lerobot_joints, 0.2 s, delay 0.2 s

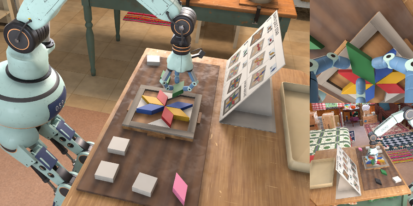R joints -1 26 89 0 55 77, 519 10 71, 0 0 -100, 24 -97 0, 40, tips 0 -30 133, 25 13 133, -23 12 132. Torso joints 226. Base. Camera 639 -948 750, -16 77 -62, 97 23 4
{"j1.pos": -1.0, "j2.pos": 26.1, "j3.pos": 89.3, "j4.pos": 0.0, "j5.pos": 54.8, "j6.pos": 77.0, "grip.pos": 28, "thumb_x.pos": 0.0, "thumb_y.pos": -29.7, "thumb_z.pos": 132.9, "index_x.pos": 25.0, "index_y.pos": 13.4, "index_z.pos": 132.9, "middle_x.pos": -23.0, "middle_y.pos": 11.9, "middle_z.pos": 132.2, "t1.pos": 226.4, "forward.pos": 0.0, "left.pos": 0.0, "turn_left.pos": 0.0}

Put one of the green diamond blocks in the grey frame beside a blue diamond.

{"j1.pos": 1.7, "j2.pos": 25.8, "j3.pos": 91.6, "j4.pos": 0.3, "j5.pos": 53.0, "j6.pos": 80.8, "grip.pos": 18, "thumb_x.pos": 0.0, "thumb_y.pos": -28.7, "thumb_z.pos": 131.9, "index_x.pos": 17.3, "index_y.pos": 9.5, "index_z.pos": 129.3, "middle_x.pos": -19.1, "middle_y.pos": 14.0, "middle_z.pos": 131.2, "t1.pos": 226.4, "forward.pos": -0.1, "left.pos": 0.0, "turn_left.pos": 0.0}
